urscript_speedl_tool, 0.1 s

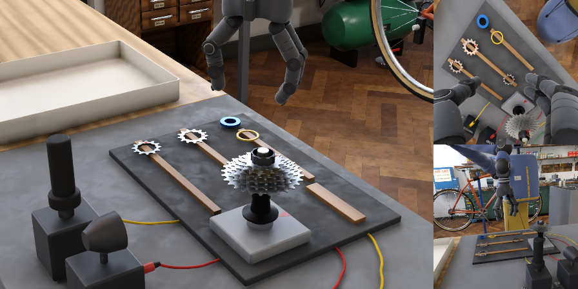R 66 456 1061, 0 100 -1, 95 0 -32, 89, tips 0 -62 177, 15 50 178, -15 51 178. Camera 630, 0 47 88, 100 -1 0

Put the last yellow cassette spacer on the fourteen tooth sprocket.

speedl(in_tool([0.210, -0.035, 0.142, 0.01, -0.03, -1.39]), a=5)
rq_move(137)
set_thumb([0.000, 0.029, 0.000])
set_index([0.000, -0.046, -0.065])
set_middle([0.000, -0.039, -0.062])
